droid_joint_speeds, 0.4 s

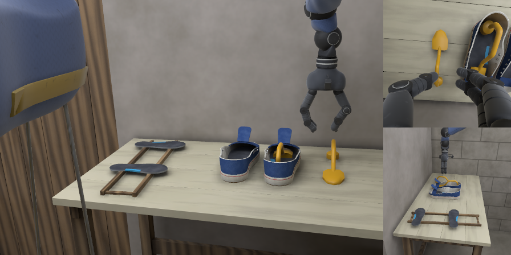R joints 89 38 -123 59 -59 16 24, 920 -505 142, 0 1 -100, -3 100 1, 40, tips 0 -32 177, 15 31 178, -15 31 179. Torso joints 945. Base. Camera -357 -519 517, 90 32 -28, 31 -95 -6

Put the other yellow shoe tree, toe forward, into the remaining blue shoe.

[-0.09, -0.11, -0.04, -0.36, 0.02, 0.16, -0.17, 0.73, 0.000, 0.000, 0.000, 0.000, 0.000, 0.000, 0.000, 0.000, 0.000, 0.000, 0.000, 0.000, 0.000]
